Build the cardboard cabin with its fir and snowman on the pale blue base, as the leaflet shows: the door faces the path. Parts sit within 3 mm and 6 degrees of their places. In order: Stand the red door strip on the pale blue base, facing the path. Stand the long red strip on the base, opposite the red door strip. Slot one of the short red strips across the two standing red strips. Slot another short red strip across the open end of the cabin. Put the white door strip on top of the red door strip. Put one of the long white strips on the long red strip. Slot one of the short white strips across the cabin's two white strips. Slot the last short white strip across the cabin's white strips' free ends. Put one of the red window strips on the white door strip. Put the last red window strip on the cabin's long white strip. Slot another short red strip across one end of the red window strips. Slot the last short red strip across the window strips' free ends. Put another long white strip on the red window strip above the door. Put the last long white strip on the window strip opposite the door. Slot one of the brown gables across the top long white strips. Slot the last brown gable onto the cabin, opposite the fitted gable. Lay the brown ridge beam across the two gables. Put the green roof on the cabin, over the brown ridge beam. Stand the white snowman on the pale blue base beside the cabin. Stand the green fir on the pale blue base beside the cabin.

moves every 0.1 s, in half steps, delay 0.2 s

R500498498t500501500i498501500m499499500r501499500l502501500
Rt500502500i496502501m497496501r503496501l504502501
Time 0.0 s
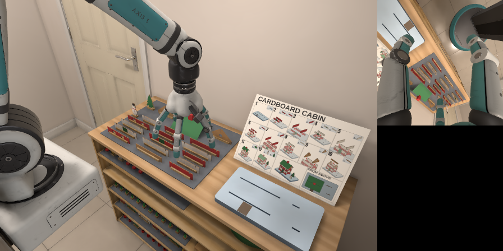C536 R497613395500600500416500554158t500410647i585472647m553572647r447572647l415472647e427490353

Rt500522506i486504504m492488504r508488504l514504504
Rt500522506i486504504m492488504r508488504l514504504
Rt500522505i486504503m492488503r508488503l514504503
Rt500523503i486505503m491488503r509488503l514505503
Rt500523501i486505502m491488502r509488502l514505502
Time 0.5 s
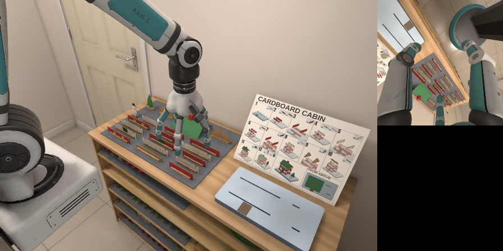C536 R497613395500600500416500554129t500432653i571477651m544560651r456560651l429477651e427490353

Rt500523500i487504501m491488501r509488501l513504501
Rt500522497m491488500r509488500
Rt500522496i494502500m491488500r509488500l506502500
Rt500522494i495502499m491489499r509489499l505502499
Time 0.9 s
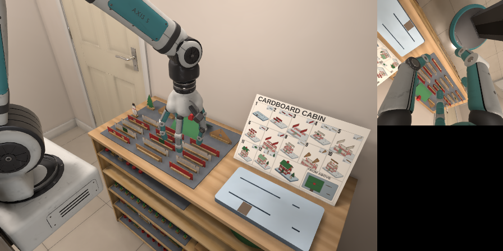C536 R497613395500600500416500554087t500460653i556482652m534546652r466546652l444482652e427490353

Rt500516495m491489498r509489498
Ri496501499m492489498r508489498l504501499
Ri496501498m493490498r507490498l504501498
Rm494491499r506491499
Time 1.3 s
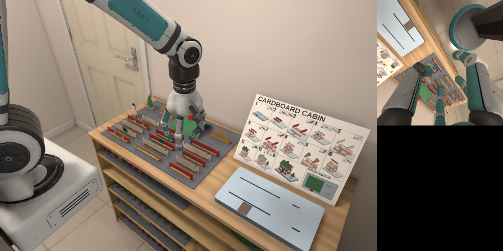C536 R497613395500600500416500554050t500483647i551483651m524533651r476533651l449483651e427490353

Ri496501499m494492499r506492499l504501499
Ri496502498m494492498r506492498l504502498
R498498496i496502498m494492498r506492498l504502498
Ri496501498m494492497r506492497l504501498
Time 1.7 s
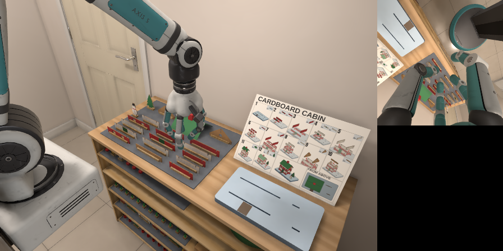C536 R497613395500600500416500554033t500483647i546485650m517523649r483523649l454485650e427490353

Ri496501498m496494498r504494498l504501498
hold
B501500500
B508499500
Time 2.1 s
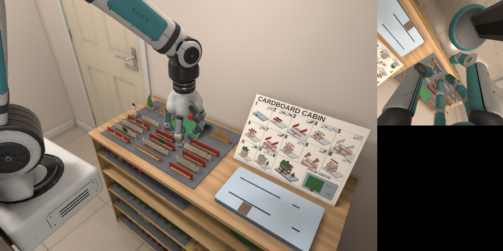C536 R497613395500600500416500554020t500484647i541486647m511516647r489516647l459486647e427490352

B519498500
B531498500
B539497500
B541496500
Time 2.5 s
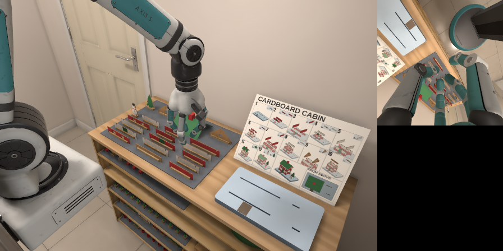C536 R501613400500600500416500554020t500484647i541487647m511515647r489515647l459487647e431490359

R502500500 B538497500
B531498500
B520498500
hold
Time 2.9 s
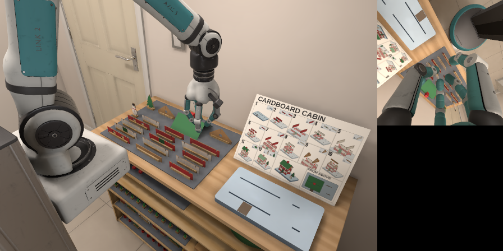C536 R512614415500600500416500554020t500484647i541487647m511515647r489515647l459487647e442490372

hold
hold
hold
hold
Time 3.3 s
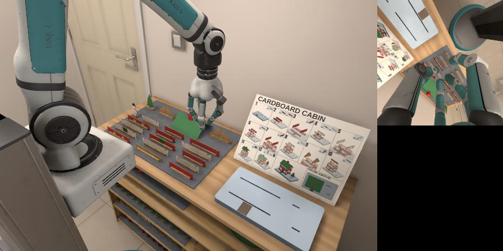C536 R512613415500600500416500554020t500484647i541487647m511515647r489515647l459487647e442490373

hold
hold
hold
R498500498
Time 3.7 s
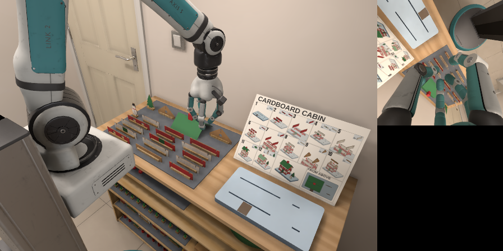C536 R513613415500600500416500554020t500484647i541487647m511515647r489515647l459487647e443490373

R500510498e500512500
R500528498e500528500
R500540498e500540500
R500540498e500542500
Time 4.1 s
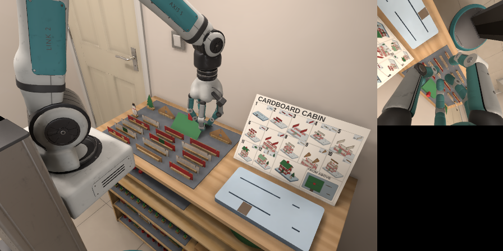C536 R513617415500600500416500554020t500484647i541487647m511515647r489515647l459487647e443493373

R500534498e498540498
R500520498e498526498
hold
hold
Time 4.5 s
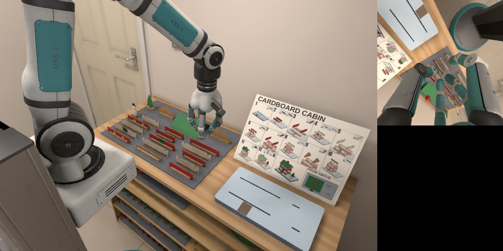C536 R513624415500600500416500554020t500484647i541487647m511515647r489515647l459487647e443501373

hold
hold
hold
R492506508500510500500
R483514519500520500500
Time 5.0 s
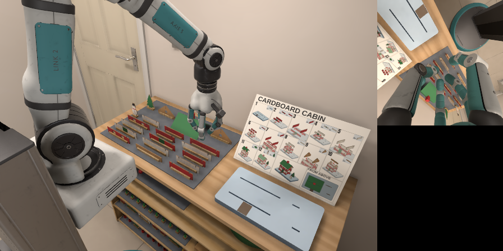C536 R513624415500600500416500554020t500484647i541487647m511515647r489515647l459487647e443501373

R474522531500526500500
R468526538500532500500
R461530546500536500500
R459534552502536500500
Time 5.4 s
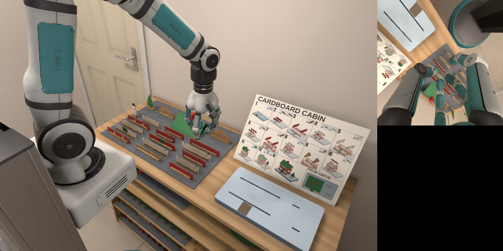C536 R509628421500600499426500567020t500484647i541487647m511515647r489515647l459487647e444502376

R459536552502536500500
R459536552502536500500
R457536552502534500500
R457536550500534500500
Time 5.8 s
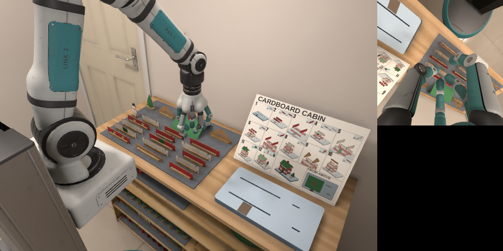C536 R500636432500600500447500585020t500484647i541487647m511515647r489515647l459487647e446503383

R457536550500536500500
R459536552502536500500
R459536550502536500500
R459538550502536500500
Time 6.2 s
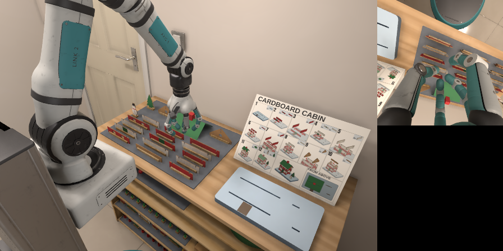C536 R490644444500600499472501596020t500484647i541487647m511515647r489515647l459487647e448506392

R459540550502536500500
R461540550502536500500
R459540546502536502500
R461542546502534502500
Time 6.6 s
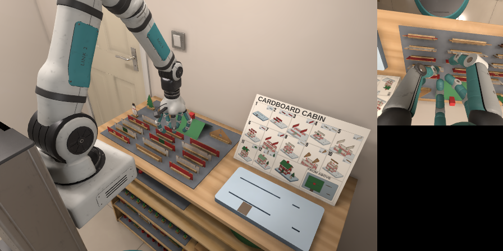C536 R481653456501600499499501600020t500484647i541487647m511515647r489515647l459487647e449511403

R463544546502534500500
R463546544502536500500
R466550540502536500500
R468552538502536500500
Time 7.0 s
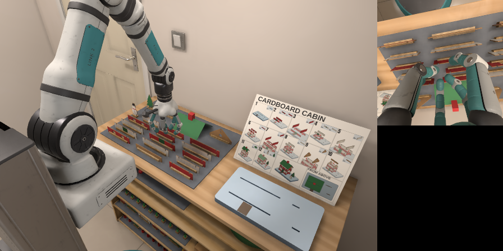C536 R473663467500600500526500597020t500484647i541487647m511515647r489515647l459487647e448518414

R476548529502536500500
R485542517502534500500
R494530508502526500500
R498518500500516500500
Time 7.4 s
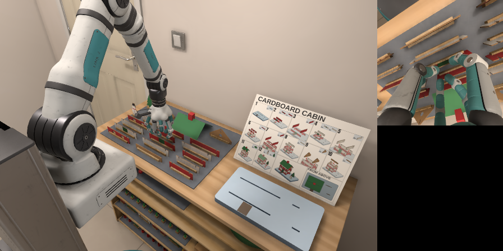C536 R466674474500600500551500586020t500484647i541487647m511515647r489515647l459487647e448526424

R500508498500508500500
hold
R500498498
hold
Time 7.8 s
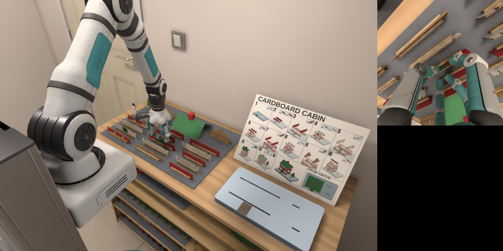C536 R466678475500600500560500580020t500484647i541487647m511515647r489515647l459487647e448528426

hold
R500506496
R502514494502500502500
R502520496
R500520496
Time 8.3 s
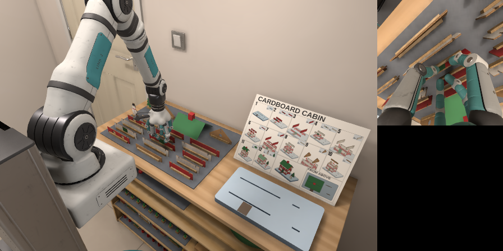C536 R466680475500600500560500580020t500484647i541487647m511515647r489515647l459487647e449529426

R500516498
R500510498
hold
hold
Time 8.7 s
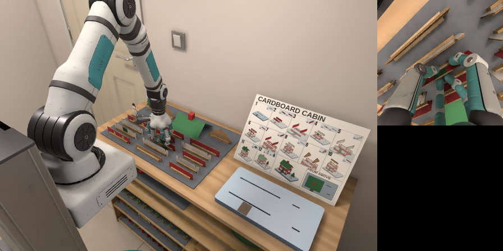C536 R466684475500600500560500580020t500484647i541487647m511515647r489515647l459487647e450532428

hold
hold
Rt500510499m497495500r503495500
Rm496494498r504494498
Rt500510498m495493498r505493498
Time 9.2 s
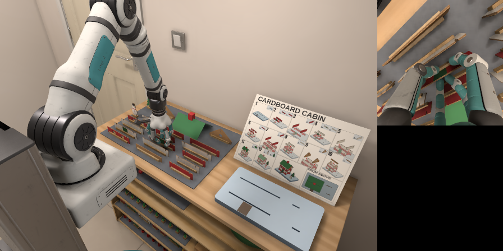C536 R466684475500600500560500580017t500485647i541487647m510514647r490514647l459487647e450532428

Rt500505498m494492496r506492496
Rt500504498m494493496r506493496
Rt500506496m494492495r506492495
Rt500508495
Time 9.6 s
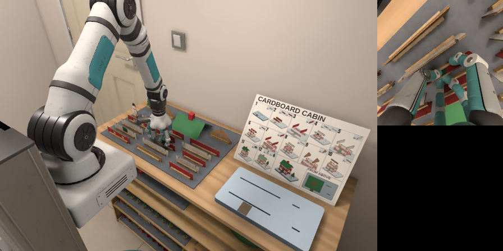C536 R466684475500600500560500580003t500493646i541487647m507508645r493508645l459487647e450532428

Rt500509495m494494496r506494496
Rt500511494
Rt500512494
Rt500512493
hold
R502496498
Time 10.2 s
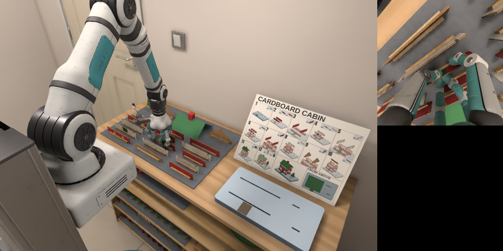C536 R466684475500600500560500580002t500494646i541487647m506509646r494509646l459487647e450532428

R502486498
R500474498
R502464496
R509454490
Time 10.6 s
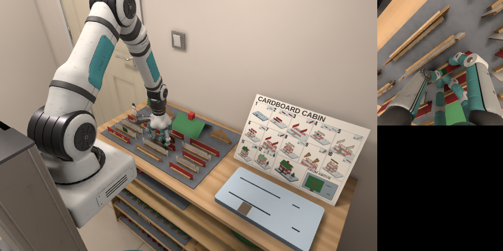C536 R466682475500600500560500580002t500495646i541487647m506509646r494509646l459487647e449530427

R526450471
R545452452
R564458437498500498500
R572464426
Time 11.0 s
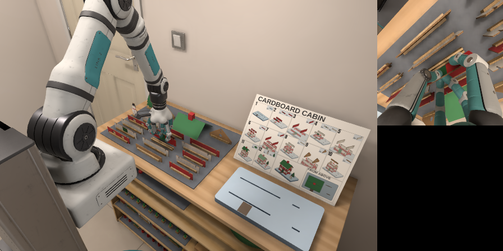C536 R470673471500600501560500580002t500495646i541487647m506509646r494509646l459487647e450522419

R574466422
R576468422
R576472422498500498500
R576476422
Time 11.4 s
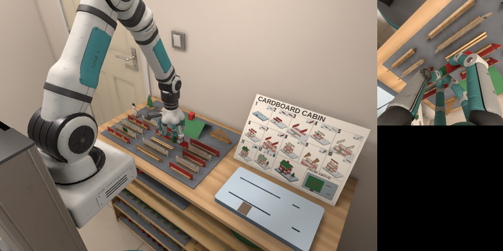C536 R485665455500600500560500580002t500495646i541487647m506509646r494509646l459487647e456516407

R579482420498500498500
R579486420
R579490420498500498500
R579496420
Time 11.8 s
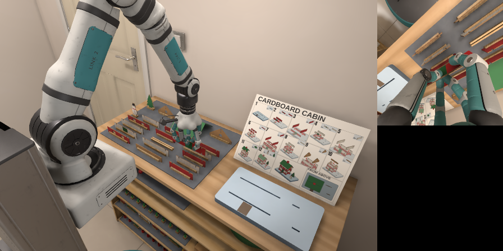C536 R503660438501600500560500580002t500495646i541487647m506509646r494509646l459487647e462513397

R579502420496502498500
R581508420
R578514422498500498500
R576518422498500496500
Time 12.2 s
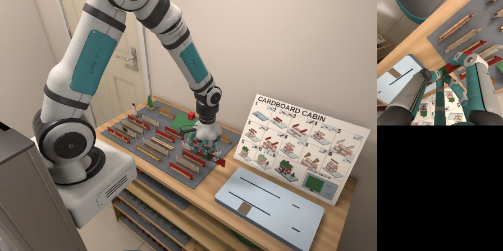C536 R520660421502600498561500579002t500495646i541487647m506509646r494509646l459487647e470515389

R576520422
R576522422
R574530424498500498500
R570538428
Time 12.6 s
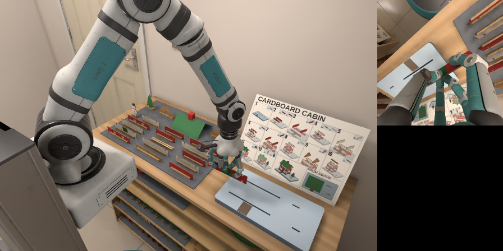C536 R537664404503600498561500579002t500495646i541487647m506509646r494509646l459487647e481520383

R553542445498500498500
R534542466
R515534483
R504524492
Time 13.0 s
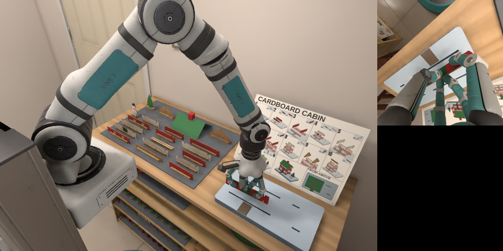C536 R551673390503600497561500580002t500495646i541487647m506509646r494509646l459487647e491529378

R500512498
R498502500
R498498500500500498500
hold
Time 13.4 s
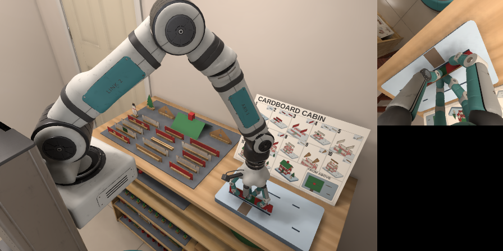C536 R553678389503600497561500579002t500495646i541487647m506509646r494509646l459487647e494531378

hold
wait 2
R496498500
hold
R496496500
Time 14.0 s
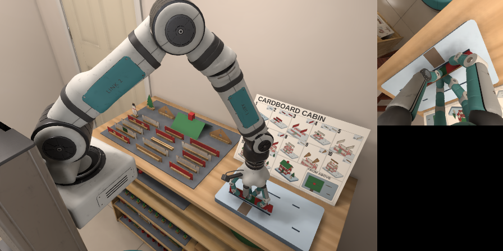C536 R553678389504600497561500579002t500495646i541487647m506509646r494509646l459487647e493531378

hold
hold
hold
R498498498502500498500
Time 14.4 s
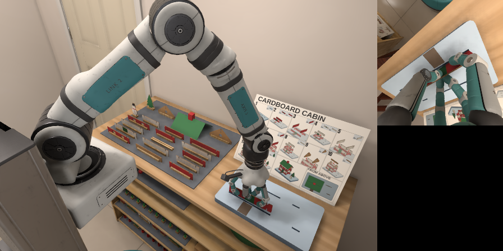C536 R552677389504600497561500579002t500495646i541487647m506509646r494509646l459487647e493531378

R498498498504500496500
R498500496504500496500
R498504498
R498508500
R498510500
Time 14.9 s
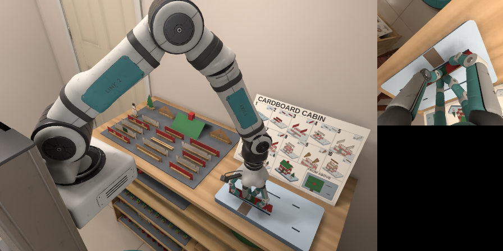C536 R553678389506600499561497579002t500495646i541487647m506509646r494509646l459487647e493531377

R496510500
R496508500
R498508500502500500500
R500508498504500504500
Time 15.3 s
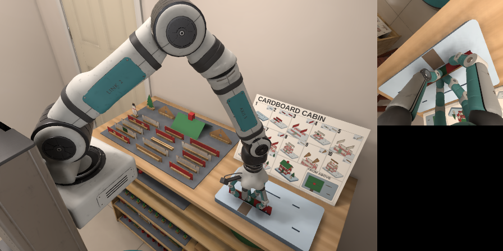C536 R552680389506600499561497579002t500495646i541487647m506509646r494509646l459487647e494532378

R500508498504500506500
R500510498504500504500
R500510496504500502500
R500506496504500502500
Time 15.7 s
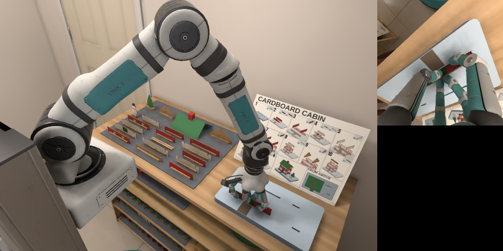C536 R552683389503600501561497579002t500495646i541487647m506509646r494509646l459487647e497535377

hold
R498498500
hold
Rt500497500m499499498r501499498
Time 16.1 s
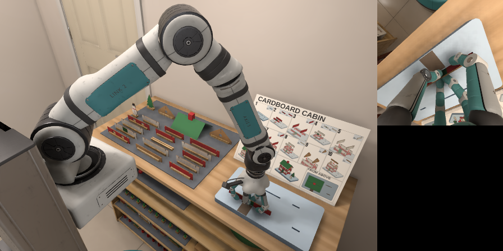C536 R553684389501600503561496579002t500495646i541487647m506509646r494509646l459487647e497536376

Rt500492500m503505500r497505500
Rt500492500
Rt500492499m503505500r497505500
Rt500495501m503503501r497503501
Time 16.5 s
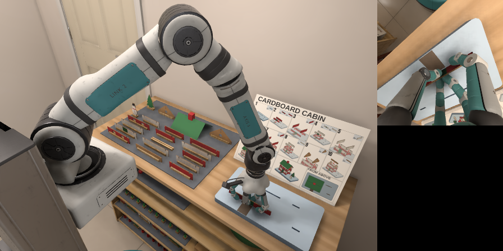C536 R553684389502600503561496579008t500490646i541487647m508511645r492511645l459487647e497536377

Rm502502501r498502501
Rm501501501r499501501
hold
hold
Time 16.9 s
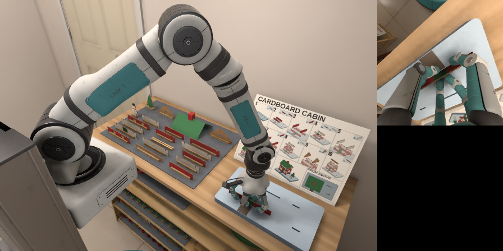C536 R553684389502600503561496579019t500483646i541487647m511515647r489515647l459487647e497536377

hold
R498478500
R496458504
R487446517
R478444539
R466456566498500500500
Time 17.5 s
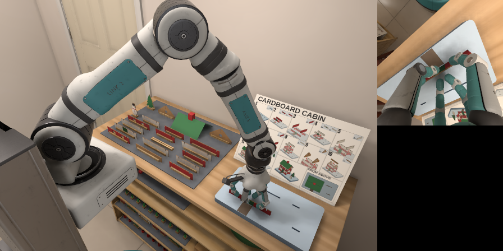C536 R552677391502600504561496579019t500483646i541487647m511515647r489515647l459487647e493531377

R455472590
R450488599498500502500
R450494599
R450498597
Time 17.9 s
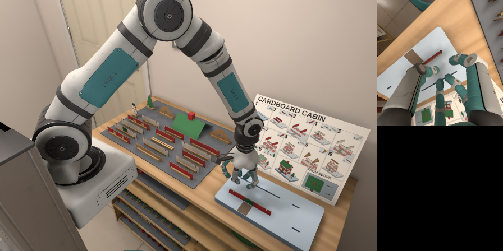C536 R543670409502600502561498579019t500483646i541487647m511515647r489515647l459487647e486525386

R450498597
R450500599500498502500
R450500599
R450498599
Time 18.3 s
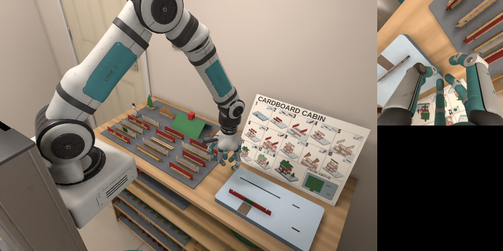C536 R532670431501600501561499580019t500483646i541487647m511515647r489515647l459487647e480526397

R452500599
R452506597
R455514594500500502500
R464524572
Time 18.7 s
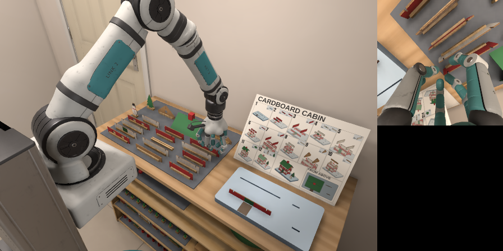C536 R522671453501600501560499580019t500483646i541487647m511515647r489515647l459487647e475529409

R475534547
R487530523
R496522508
R500510500
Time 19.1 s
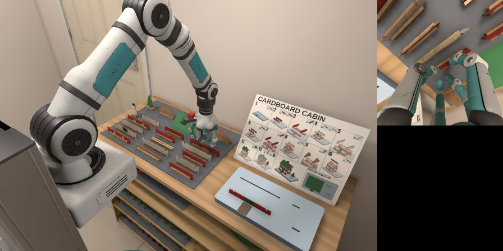C536 R516678465500600500560500580019t500483646i541487647m511515647r489515647l459487647e474535417

hold
hold
hold
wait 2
R502498496
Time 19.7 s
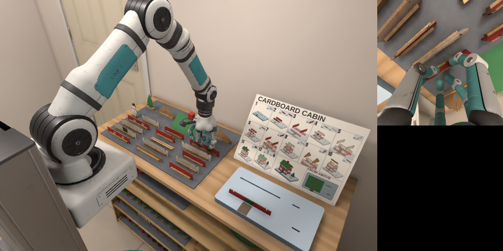C536 R516679465500600500560500580019t500483646i541487647m511515647r489515647l459487647e474536418

hold
hold
hold
R500512498
R500522498
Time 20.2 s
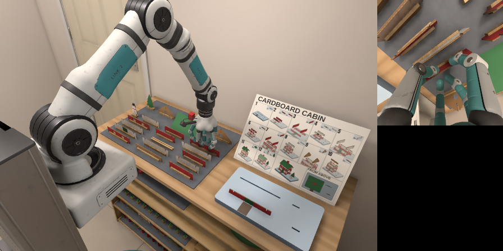C536 R516679465500600500560500580019t500483646i541487647m511515647r489515647l459487647e474536417

R500522498
R500514498500500500500
R500506498
hold
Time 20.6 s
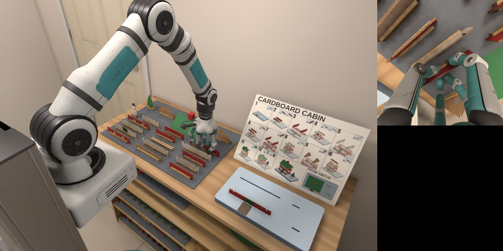C536 R516684465500600500560500580019t500483646i541487647m511515647r489515647l459487647e476539419

hold
Rt500509499m496495500r504495500
Rm495494498r505494498
Rt500510498m495493497r505493497
Rt500506499m494492496r506492496
